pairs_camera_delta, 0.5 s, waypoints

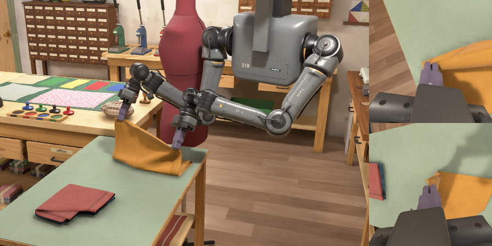R -267 -23 1819, -37 92 8, 11 -4 99, 2. L -33 91 1710, -32 93 -18, -64 -8 76, 2. Base. Camera 795, 1 -94 -35

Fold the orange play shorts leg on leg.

R: position x=+19 y=+7 z=+45 rotation rx=+1.0 ry=+3.1 rz=-1.6 grip=-2 | L: position x=+14 y=+5 z=+26 rotation rx=-0.2 ry=+0.2 rz=-0.2 grip=-2 | base forward=+0 left=+0 turn_left=+0.0
